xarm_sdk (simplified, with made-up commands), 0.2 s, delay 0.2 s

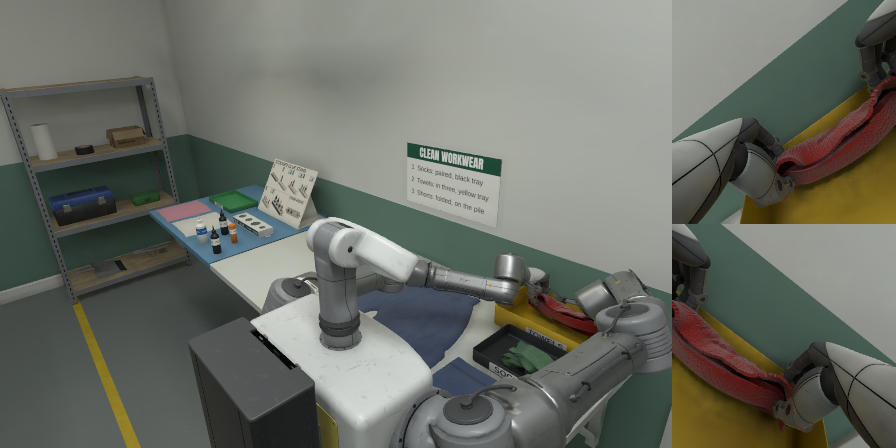R 903 -105 62, 27 0 -96, 96 1 27, 9, tips 17 40 133, 25 65 135, 6 65 136, -11 60 131. L 901 92 63, 27 0 -96, -96 1 -27, 9, tips 17 -40 133, 25 -65 135, 6 -66 136, -11 -61 132. Base. Camera -293 -478 851, 55 74 -38, 78 -62 -6
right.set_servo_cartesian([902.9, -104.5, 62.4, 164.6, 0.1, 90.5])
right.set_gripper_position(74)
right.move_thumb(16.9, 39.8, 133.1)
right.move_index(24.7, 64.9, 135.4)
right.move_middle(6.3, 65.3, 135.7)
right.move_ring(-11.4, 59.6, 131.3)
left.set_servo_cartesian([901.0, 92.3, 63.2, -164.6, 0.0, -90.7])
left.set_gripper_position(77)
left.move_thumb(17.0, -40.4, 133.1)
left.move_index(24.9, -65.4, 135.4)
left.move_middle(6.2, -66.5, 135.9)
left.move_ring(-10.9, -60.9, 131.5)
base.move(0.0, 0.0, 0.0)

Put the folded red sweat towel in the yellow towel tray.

right.set_servo_cartesian([874.4, -104.8, 34.6, 173.8, -0.1, 90.5])
right.set_gripper_position(3)
right.move_thumb(17.9, 53.8, 128.7)
right.move_index(23.2, 54.4, 131.7)
right.move_middle(5.9, 59.6, 133.4)
right.move_ring(-11.4, 58.6, 130.9)
left.set_servo_cartesian([873.1, 92.7, 35.9, -173.7, 0.1, -90.7])
left.set_gripper_position(0)
left.move_thumb(17.9, -54.0, 128.2)
left.move_index(23.4, -55.8, 132.4)
left.move_middle(6.0, -60.7, 133.7)
left.move_ring(-10.9, -60.3, 131.3)
base.move(0.0, 0.1, 0.0)
